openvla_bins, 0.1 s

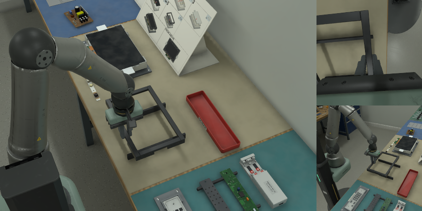R -108 92 1452, 0 67 74, -91 31 -29, 14. Base. Camera 1220, 0 -67 -74

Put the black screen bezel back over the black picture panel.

125 117 132 128 128 128 0 128 128 128
